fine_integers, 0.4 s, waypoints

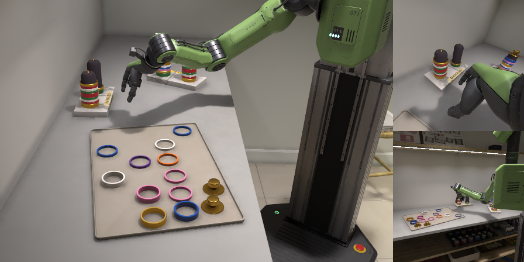R 463 -553 895, 30 -20 -93, -54 -84 1, 44, tips 15 6 125, 15 87 126, 6 43 75, -10 40 66. Base. Camera 1401 349 1450, -74 -49 -47, -57 82 5
46324,-55254,89535,28651,-8305,5309,4371,1510,648,12471,1486,8714,12556,632,4323,7479,-998,4014,6573,0,0,0

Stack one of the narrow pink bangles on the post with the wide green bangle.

53878,-40824,89429,32516,-2228,5034,4353,1486,611,12473,1494,8772,12547,634,4325,7490,-999,4012,6507,3,0,-1
